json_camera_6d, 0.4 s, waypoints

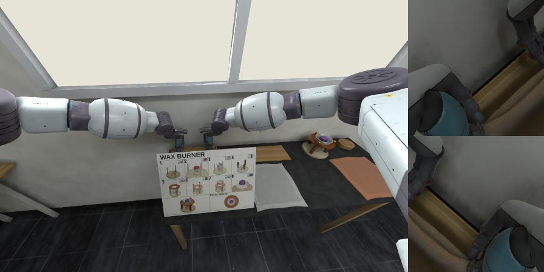R 32 78 822, 3 89 45, -28 -43 86, 2, tips 23 49 152, 30 71 154, 6 71 153. L -145 90 808, 2 89 45, -11 45 -89, 0, tips 22 -51 152, 29 -72 154, 6 -69 153. Base. Head -5 42. Camera 691, 0 -74 -67
{"right": {"position": [0.032, 0.078, 0.822], "rotation": [-0.959, 0.151, -0.240, -0.282, -0.429, 0.858], "gripper": 0.002, "thumb": [0.023, 0.049, 0.152], "index": [0.030, 0.071, 0.154], "middle": [0.006, 0.071, 0.153]}, "left": {"position": [-0.145, 0.090, 0.808], "rotation": [0.994, 0.032, -0.103, -0.106, 0.450, -0.887], "gripper": 0.000, "thumb": [0.022, -0.051, 0.152], "index": [0.029, -0.072, 0.154], "middle": [0.006, -0.069, 0.153]}, "base": [0.000, 0.000, 0.000], "head": [-0.087, 0.733]}

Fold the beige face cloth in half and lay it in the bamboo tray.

{"right": {"position": [0.032, 0.077, 0.833], "rotation": [-0.959, 0.151, -0.240, -0.283, -0.431, 0.857], "gripper": 0.000, "thumb": [0.025, 0.069, 0.144], "index": [0.029, 0.057, 0.148], "middle": [0.006, 0.066, 0.151]}, "left": {"position": [-0.146, 0.089, 0.818], "rotation": [0.994, 0.033, -0.103, -0.107, 0.464, -0.879], "gripper": 0.000, "thumb": [0.025, -0.071, 0.144], "index": [0.029, -0.056, 0.148], "middle": [0.006, -0.065, 0.151]}, "base": [0.000, 0.000, 0.000], "head": [-0.087, 0.733]}
